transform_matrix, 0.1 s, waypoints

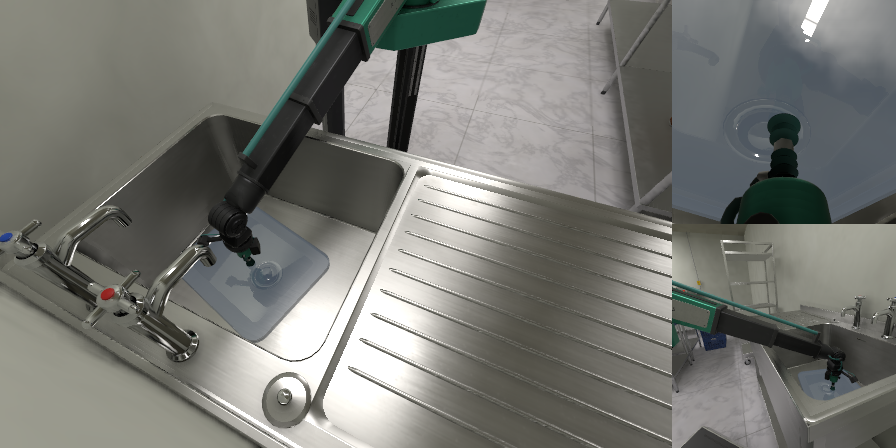R 472 -643 34, 0 0 -100, -99 14 0, 0. Camera 966 -541 763, -58 18 -79, 34 94 -4
matrix: -0.142 -0.990 -0.001 0.472 -0.990 0.142 0.005 -0.643 -0.004 0.002 -1.000 0.034; gripper: 0.000

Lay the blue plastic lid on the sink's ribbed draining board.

matrix: -0.142 -0.990 -0.005 0.471 -0.990 0.142 -0.006 -0.643 0.007 0.004 -1.000 0.057
